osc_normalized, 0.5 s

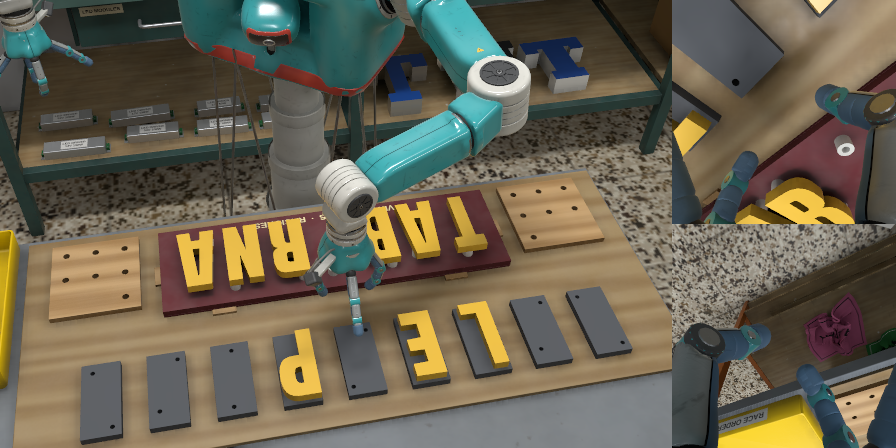R 412 -306 182, 2 2 -100, 53 85 3, 30, tips 0 -21 123, 96 0 108, 0 22 123, -96 0 108. L 518 380 91, -1 0 -100, 61 -79 -1, 59, tips 0 36 123, 96 0 108, 0 -37 123, -96 0 108. Base. Camera 1268 744 1115, -61 -31 -73, -46 89 0

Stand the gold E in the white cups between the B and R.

[0.000, 0.000, 0.000, 0.000, 0.000, 0.000, 0.52, 0.000, 0.000, 0.000, 0.000, 0.000, 0.000, 0.000, 0.000, 0.000, 0.000, 0.000, 0.000, 0.046, 0.718, -0.024, 0.000, 0.000, 0.000, 0.07, 0.000, 0.000, 0.000, 0.000, 0.000, 0.000, 0.000, 0.000, 0.000, 0.000, 0.000, 0.000, 0.000, 0.000, 0.000]
